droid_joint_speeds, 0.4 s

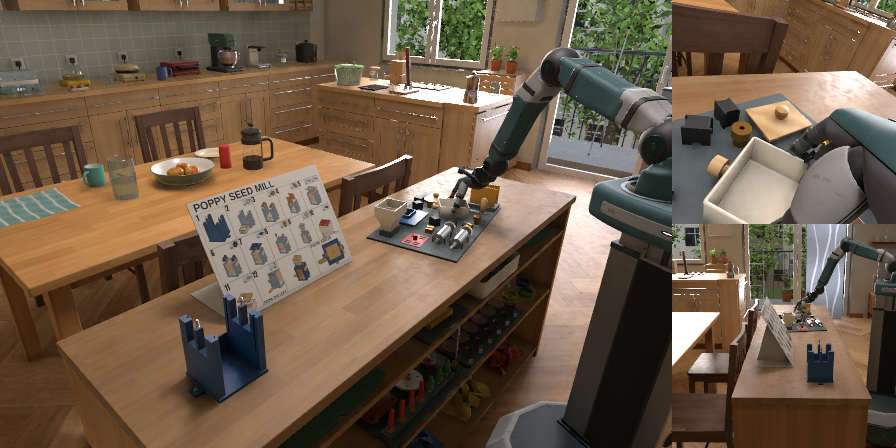R joints 91 63 93 -19 37, 77 -646 850, 35 -20 -91, -50 -87 0, 52, tips 15 1 125, 15 93 126, 7 44 69. Torso joints 739. Base. Camera 1098 579 1474, -38 -83 -42, -91 42 1

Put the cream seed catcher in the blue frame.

[0.00, -0.32, 0.16, 0.16, 0.00, 0.61, 0.000, 0.000, 0.000, 0.000, 0.000, 0.000, 0.000, 0.000, -0.009, 0.000, 0.000, 0.000, 0.000]
